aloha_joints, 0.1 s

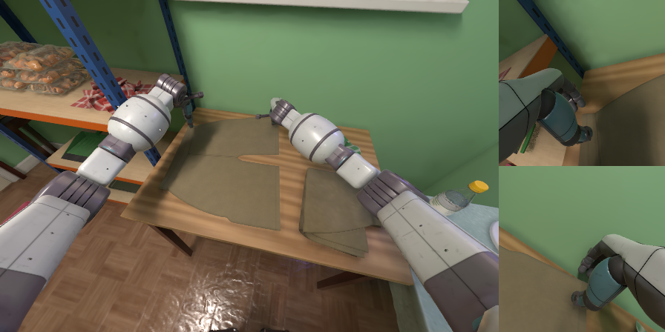R joints 78 22 -55 70 4 -51 58, 1005 -131 803, 38 -4 -92, 92 -10 38, 43, tips 22 28 153, 30 91 155, 6 91 154. L joints 78 31 -41 73 25 -74 43, 944 298 830, 0 0 -100, -95 -31 0, 45, tips 21 -25 153, 30 -91 155, 6 -91 154. Torso joints 438. Base. Head 0 52. Camera 211 0 1386, 62 0 -78, 0 -100 0
[1.355, 0.533, -0.720, 1.278, 0.439, -1.284, 0.758, 0.38, 0.021, -0.025, 0.153, 0.030, -0.091, 0.155, 0.006, -0.091, 0.154, 1.360, 0.392, -0.952, 1.228, 0.063, -0.896, 1.013, 0.36, 0.022, 0.028, 0.153, 0.030, 0.091, 0.155, 0.006, 0.091, 0.154, 0.438, 0.000, 0.000, 0.000, 0.001, 0.902]

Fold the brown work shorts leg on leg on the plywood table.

[1.355, 0.532, -0.720, 1.277, 0.439, -1.284, 0.757, 0.37, 0.022, -0.026, 0.153, 0.030, -0.090, 0.155, 0.006, -0.091, 0.154, 1.373, 0.391, -0.952, 1.221, 0.133, -0.925, 0.971, 0.39, 0.021, 0.024, 0.153, 0.030, 0.091, 0.154, 0.005, 0.091, 0.154, 0.438, 0.000, 0.000, 0.000, 0.000, 0.901]
